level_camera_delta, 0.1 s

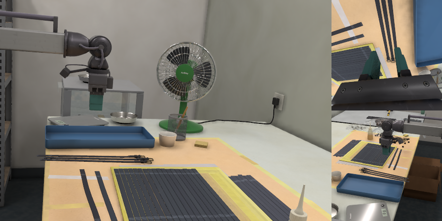R -198 239 1113, 0 100 0, -22 0 98, 33. Camera 1171, 2 21 98, 100 -10 0

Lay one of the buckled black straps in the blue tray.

R500528500
